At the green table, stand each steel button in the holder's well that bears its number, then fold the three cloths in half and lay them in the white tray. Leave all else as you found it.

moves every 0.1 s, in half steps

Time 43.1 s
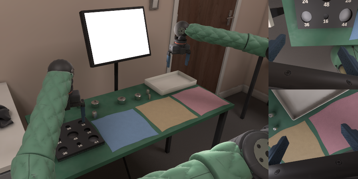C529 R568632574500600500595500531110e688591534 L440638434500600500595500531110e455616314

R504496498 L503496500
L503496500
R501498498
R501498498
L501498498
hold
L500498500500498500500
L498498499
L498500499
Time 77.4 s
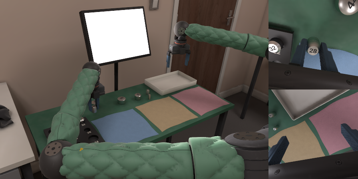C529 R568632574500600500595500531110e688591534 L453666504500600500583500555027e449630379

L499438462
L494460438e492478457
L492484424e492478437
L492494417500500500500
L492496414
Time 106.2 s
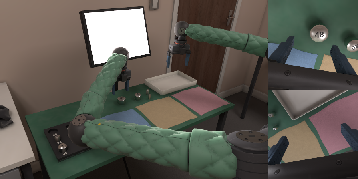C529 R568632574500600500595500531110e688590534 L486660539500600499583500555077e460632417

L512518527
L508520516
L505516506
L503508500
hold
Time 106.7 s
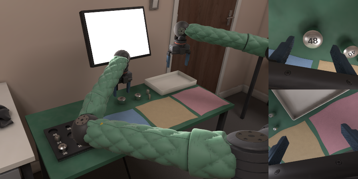C529 R568632574500600500595500531110e688590534 L487665542500600500583500555077e462634421

hold
L501504498
L502512497500500500496
L502520497
L504526498502500501493
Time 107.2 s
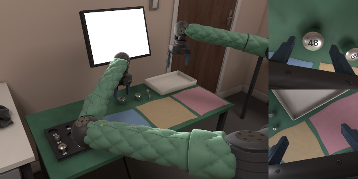C529 R568632574500600500595500531110e688590534 L487669542500600500583500555069e462636420

L504530498
L502528497
L501522498
L503514500
L503506500
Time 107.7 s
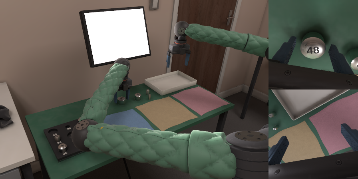C529 R568632574500600500595500531110e688590534 L487676542500600500583500555070e463639419

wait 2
L501496498500500500460
L501496498500500500460
L503496500500500500460
hold
L501496498500500500460
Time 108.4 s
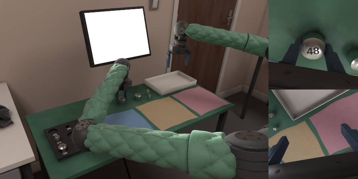C529 R568632574500600500595500531110e688590534 L487676542500600500583500555048e463639419

L501496498500500500490
L501496498500500500490
L501496498500500500490
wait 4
L501484498
L501472498
L503458500
L504450498
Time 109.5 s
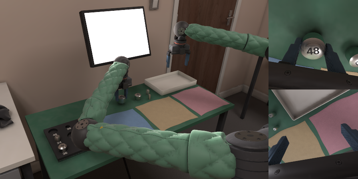C529 R568632574500600500595500531110e688590534 L487674542500600500583500555048e463638419

L504442498
L500440493e502478514
L488450476
L474460458
L463478442
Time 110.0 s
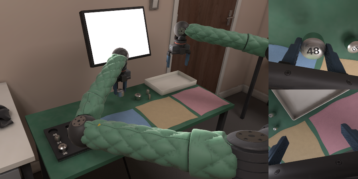C529 R568632574500600500595500531110e688590534 L484660537500600500583500555048e460632416

L456490432
L454494425
L452492424
L454494425
L452494424e480488430
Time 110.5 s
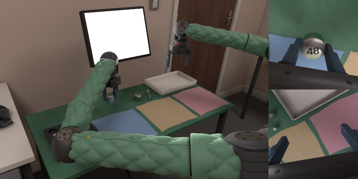C529 R568632574500600500595500531110e689590534 L471660517500600500583500555048e452631395

L450492423
L454492425
L452494424
L452492424
L454494425
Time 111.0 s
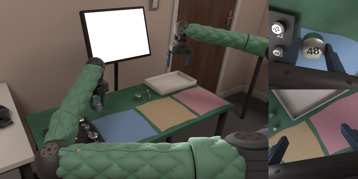C529 R568632574500600500595500531110e689590534 L458659496500600500584500555048e448626372

L452494424
L452492424
L452492424
L456492429
L461494436
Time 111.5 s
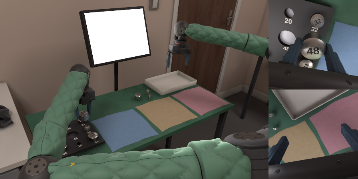C529 R568632574500600500595500531110e689591534 L444659476500600500584500555048e447619350

L463494440
L467496448
L472506457
L481516468
L492524481
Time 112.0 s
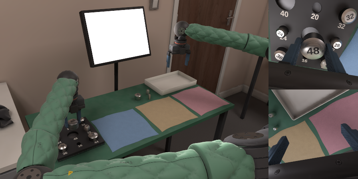C529 R568632574500600500595500531110e688591534 L436662463500600500583500555048e449613337

L499526492
L501522496
L501512498
L501504498
hold
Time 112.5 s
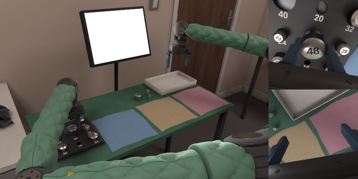C529 R568632574500600500595500531110e688591534 L435669462500600500583500555048e449613336

hold
hold
L503496500
L503500500
L503504500
L501504498
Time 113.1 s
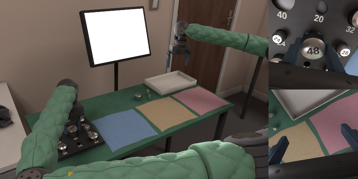C529 R568632574500600500595500531110e688591534 L435670463500600500583500555048e449614336

L501502498
L501500498
L504500498
L504502498
L501502498
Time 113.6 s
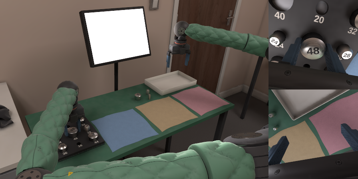C529 R568632574500600500595500531110e688591534 L435673462500600500583500555048e449614336

L501502498
L503500500
L503498500
L501498498
L501498498
hold
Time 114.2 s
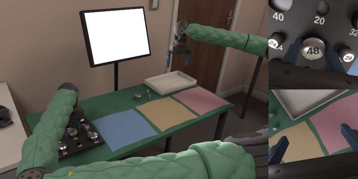C529 R568632574500600500595500531110e688591534 L435674463500600500583500555048e449614336

L501494498
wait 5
L503496500500500500512
hold
hold
hold
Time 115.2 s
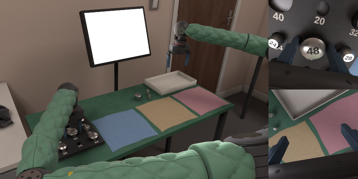C529 R568632574500600500595500531110e688591534 L435674463500600500583500555060e449614336

hold
hold
L502486497
L502474497
L501464498
L503458500
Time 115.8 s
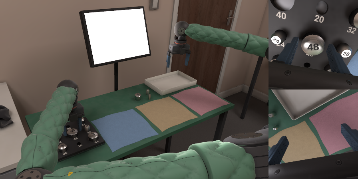C529 R568632574500600500595500531110e688591534 L435670462500600500583500555060e449613336

L506452505
L512450511
L525460524
L537472538
L546484552
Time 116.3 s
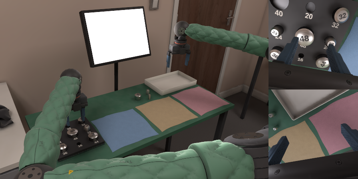C529 R568632574500600500595500531110e688591534 L440660468500600500583500555060e448615342

L553494560500500500503
L556498565
L561496568
L561496568e501532588
L561496568
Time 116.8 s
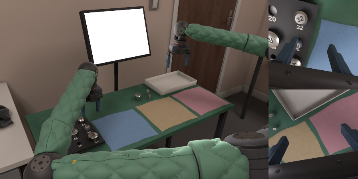C529 R568632574500600500595500531110e688591534 L453660484500600500583500555063e447624361

L561494568
L561496568
L561496568502500501503
L561496568500500500504
L563496570500500500500
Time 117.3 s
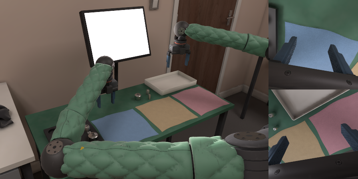C529 R568632574500600500595500531110e688591534 L471659506500600500583500555067e450631384

L561496568
L561496568
L561498568e530514590
L563496570e533510590
L560494567e534508585
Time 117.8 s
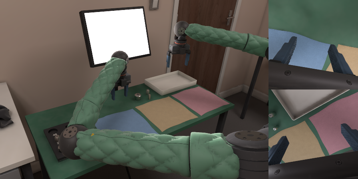C529 R568632574500600500595500531110e688590534 L487659525500600500583500555067e457634407

L559498564e532492581
L555496564e529480574
L550494557
L549496552
L544496548
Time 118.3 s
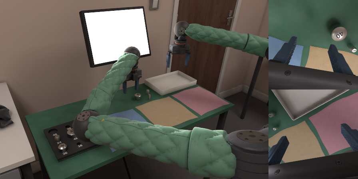C529 R568632574500600500595500531110e688590534 L502660542500600500583500555067e464632425

L540496543
L535498536
L530502533
L524510525
L517516518
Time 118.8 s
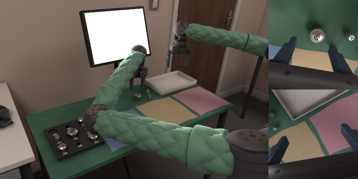C529 R568632574500600500595500531110e688590534 L509661552500600500583500555067e471633435

L511518508
L506516502
L503508500
hold
hold
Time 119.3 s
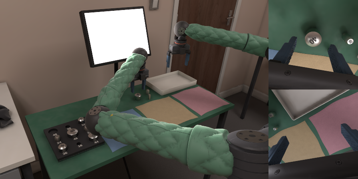C529 R568632574500600500595500531110e688590534 L511665554500600500583500555067e472635436

L504504498
L503512500500500500497
L503522500
L503526500
L501530498
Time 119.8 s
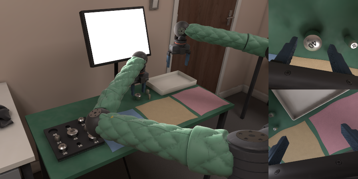C529 R568632574500600500595500531110e688590534 L511671554500600500583500555064e472637436

L501528498502500501496e506512505
L502524497
L503512500500500500500
L503504500
hold
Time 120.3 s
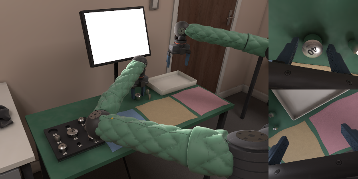C529 R568632574500600500595500531110e688590534 L511676554500600500583500555060e472639435

hold
L501496498
L501496498500500500460
L501496498500500500460
L501496498500500500460
L501496498500500500460
L503496500500500500490
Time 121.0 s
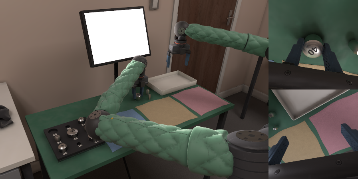C529 R568632574500600500595500531110e688590534 L511676554500600500583500555040e472639435

L503496500502500501490
L503496500502500501490
L501496498500500500500
hold
hold
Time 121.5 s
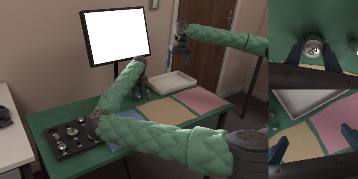C529 R568632574500600500595500531110e688590534 L511676554500600500583500555040e472639435

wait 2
L503484500
L503470500
L504456498
L502446497
L499438494
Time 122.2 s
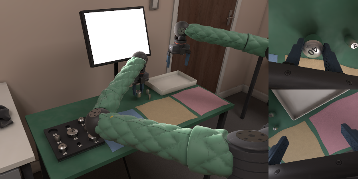C529 R568632574500600500595500531110e688590534 L511669554500600500583500555040e472636436

L491436488
L470456473
L451474456e475490464
L436488442e467494448
L428492436e466498439
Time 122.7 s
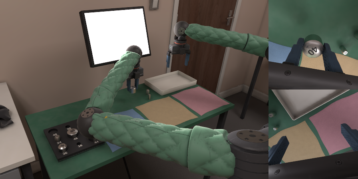C529 R568632574500600500595500531110e688590534 L501659545500600501583500555040e465631426

L428494436e468500439
L428494436
L428494433
L426494432
L426494435
